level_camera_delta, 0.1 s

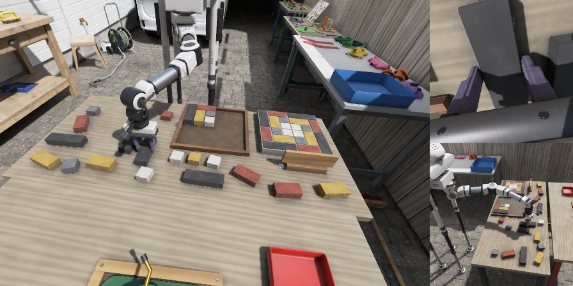R -245 574 581, -1 100 1, -100 -1 6, 49. Base. Camera 1405, 4 68 74, 100 -6 0

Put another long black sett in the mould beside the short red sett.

R500498500500500500490
